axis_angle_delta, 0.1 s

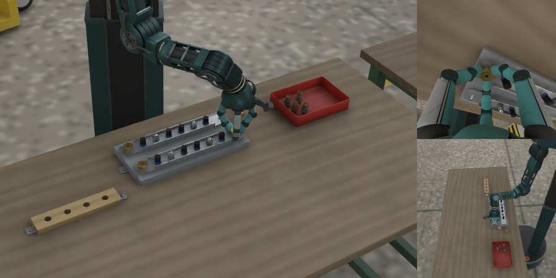R 278 305 41, 0 0 -100, 39 -92 0, 19, tips 0 -18 152, 15 9 152, -15 9 152. Base. Camera 1784 60 1229, -77 9 -63, 8 100 4

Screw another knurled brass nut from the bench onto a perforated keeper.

position: 0.1 0.0 0.0; rotation: 0.00 -0.01 -1.00 28.0; gripper: 0.4; thumb: 0.0 1.0 -0.5; index: -1.4 -0.8 -0.7; middle: 1.4 -0.8 -0.8
base: 0.0 0.0 0.0
